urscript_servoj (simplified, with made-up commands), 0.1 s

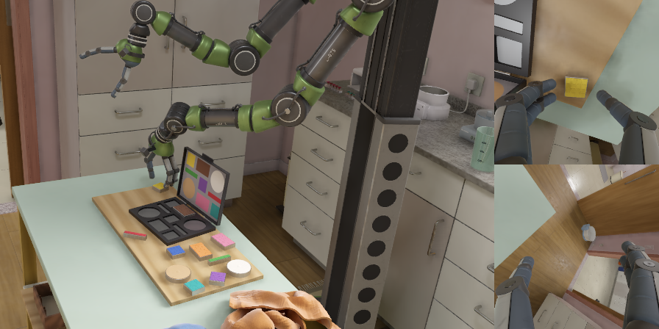R joints 0 31 88 9 -107 13, 756 -208 341, 77 -1 -64, 62 -23 75, 126, tips 0 -75 146, 12 74 147, -12 74 147. L joints -27 21 59 22 -44 145, 571 -59 51, 0 0 -100, 63 -78 0, 60, tips 0 39 145, 12 -38 147, -12 -38 147. Torso joints 802. Camera 681 1605 871, -21 -89 -41, -98 19 9
right: servoj([0.0027, 0.5350, 1.5278, 0.1503, -1.8590, 0.2246])
right: rq_move(0)
right: set_thumb([0.000, -0.075, 0.146])
right: set_index([0.012, 0.074, 0.147])
right: set_middle([-0.012, 0.074, 0.147])
left: servoj([-0.4694, 0.3591, 1.0296, 0.3801, -0.7710, 2.5329])
left: rq_move(134)
left: set_thumb([0.000, 0.039, 0.145])
left: set_index([0.012, -0.038, 0.147])
left: set_middle([-0.012, -0.038, 0.147])
set_torso([0.802])

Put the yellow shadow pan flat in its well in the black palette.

left: servoj([-0.4651, 0.3652, 0.9917, 0.3959, -0.7436, 2.5100])
left: rq_move(151)
left: set_thumb([0.000, 0.034, 0.145])
left: set_index([0.012, -0.033, 0.147])
left: set_middle([-0.012, -0.033, 0.147])
